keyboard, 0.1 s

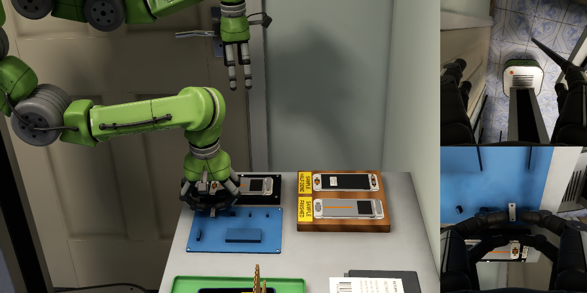R -74 755 1052, 1 98 17, -100 0 6, 13, tips 18 -14 131, 18 15 131, -18 14 131, -18 -14 131. L -3 612 1402, 0 100 0, 9 0 -100, 126, tips 18 74 147, 18 -74 147, -18 -74 147, -18 74 147. Camera 780, -4 51 86, 100 8 0

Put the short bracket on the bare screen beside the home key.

R> d1 f4
